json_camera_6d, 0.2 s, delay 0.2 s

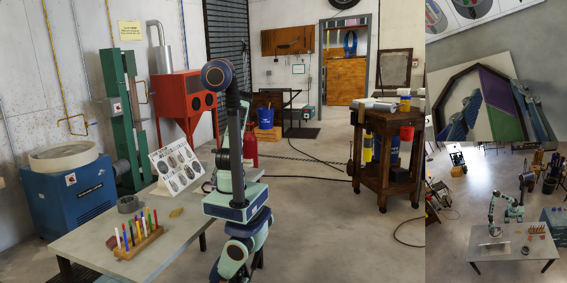R 18 243 2068, -25 86 45, 51 -28 81, 59. Base. Camera 850, -8 -96 -28
{"arm": {"position": [0.018, 0.243, 2.068], "rotation": [-0.824, -0.429, 0.370, 0.510, -0.277, 0.815], "gripper": 0.059}, "base": [0.000, 0.000, 0.000]}

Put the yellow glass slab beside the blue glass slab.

{"arm": {"position": [0.009, 0.232, 2.050], "rotation": [-0.806, -0.426, 0.412, 0.551, -0.280, 0.786], "gripper": 0.059}, "base": [0.000, 0.000, 0.000]}
